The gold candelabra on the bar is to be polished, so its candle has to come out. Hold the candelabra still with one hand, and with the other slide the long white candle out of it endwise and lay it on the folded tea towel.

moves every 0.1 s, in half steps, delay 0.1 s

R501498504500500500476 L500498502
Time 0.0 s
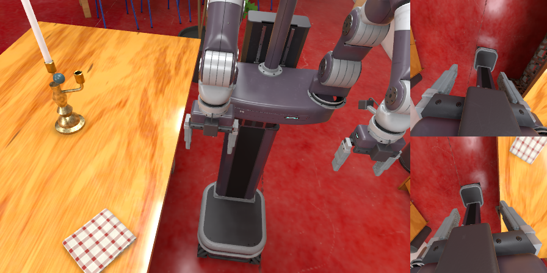C547 R506636369500600500400500510094e513545429 L601640359500600500401500510094e607545417

R491504508498502502500
R476516513495508505500
R454528523493514507500
R433538533490518512500
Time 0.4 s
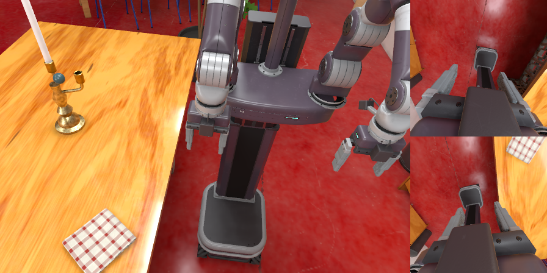C547 R501640371496600498401497515070e512545430 L601640359500600500401500510094e607545417

R420544540489518514500 L499498504
R413544545490518514500
R412542549490518514500
R412542551490516514500
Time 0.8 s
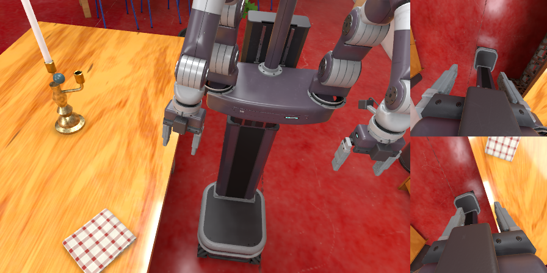C547 R482650380486599491405489529070e508545432 L601640359500600500401500510094e607545417

R415542555492512514500
R418542561494510511500
R423542564493508507500
R427544567493508505500
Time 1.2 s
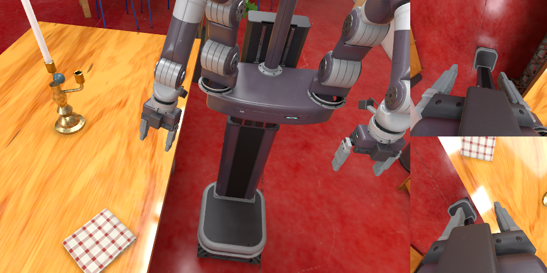C547 R464660393479597487408485537070e501547432 L601640359500600500401500510094e607545417

R442536558494506503500
R463522542496502501500
R473514532496502501500
R475510529e460496493 Le500502500
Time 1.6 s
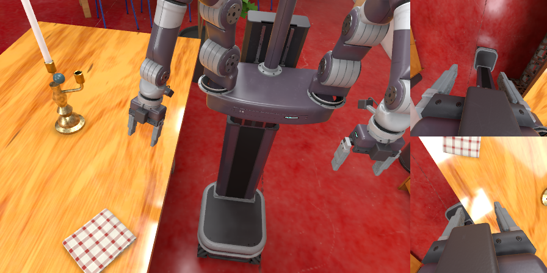C547 R455667402478596484410487541070e492549432 L600640359500600500401500510094e607545417

R475512527496502501500e456498494
R473518532494502499500
R464528546487502494500
R453540564480504492500e421534546
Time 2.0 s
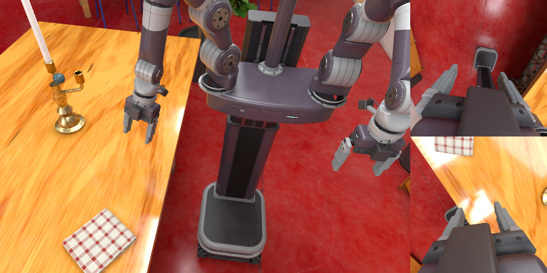C547 R450671408479596480410489542070e484550431 L601640359500600500401500510094e607545416

R446542571474506493500e417546567
R443536574469506496500e425552586 Le500500502
R441528574465508499500e431552599
R441522574464510503500e440554603
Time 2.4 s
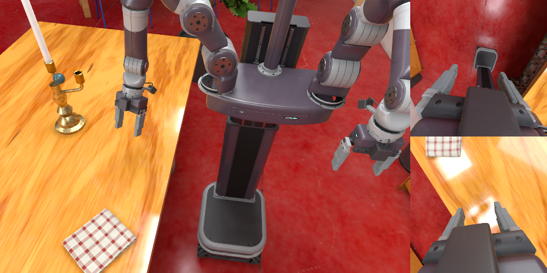C547 R436681426483589458412505547070e462562451 L600640359500600500401500510094e607545417

R439516575465510509500e453554605
R436512579468510512500e467556604
R434510582468512514500e476558598
R434508582470512516500e485562590
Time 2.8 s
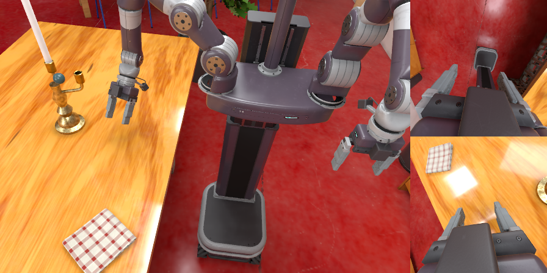C547 R422685443473574438415512551070e454575474 L600640359500600500401500510094e607545417

R430506581473512517500e489564581
R428504579474512521500e492570575 L504500499
R421504574476512523500e494574562
R414502569476512525500
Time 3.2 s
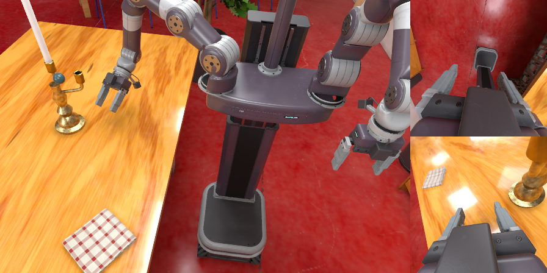C547 R409686459460557428417512555070e453586487 L600640360500600500401500510094e607545417

R407498558477512527500
R405494547477510529500
R412490531479506528500
R424488517483504526500
